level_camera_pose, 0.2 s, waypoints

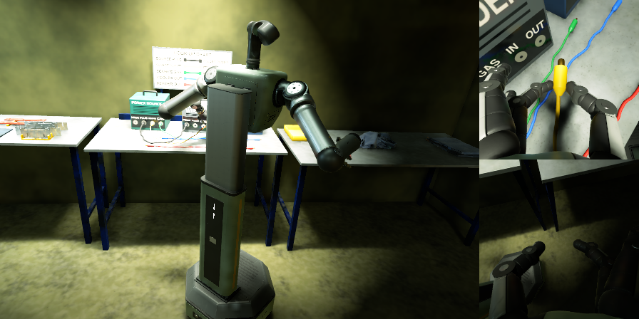R 545 666 1529, 5 68 73, 100 -1 -6, 43, tips 0 -31 144, 23 101 131, 0 30 146, -23 100 131. L -154 692 2128, 44 74 50, 64 13 -76, 16, tips 0 18 144, 23 -77 145, 0 -15 146, -23 -77 145. Base. Camera 1669, 3 41 91, 100 -7 0
R636666632505568573600499494043t500500500i500500500m500500500r500500500 L461673782544574550564513424016t500500500i500500500m500500500r500500500 B500500500

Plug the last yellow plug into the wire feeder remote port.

R636666632505569573600499494043i500502498r500503497 L454673784534574558574517435000t500488495m500519492
